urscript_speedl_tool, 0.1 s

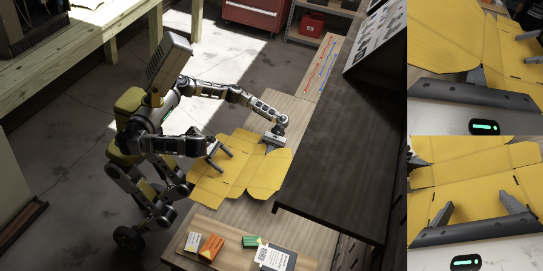R 176 1328 1191, 77 51 -38, -44 0 -90, 104. L 372 1322 1227, -41 43 -81, -89 0 45, 0. Base. Camera 1347, 4 70 72, 100 -5 0

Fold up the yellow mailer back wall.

speedl(in_tool([0.000, 0.000, 0.000, 0.00, 0.00, 0.00]), a=5) # right
rq_move(15) # right
speedl(in_tool([0.077, 0.058, -0.035, -0.26, 0.35, 0.05]), a=5) # left
rq_move(253) # left
set_base([0.000, 0.000, 0.00])
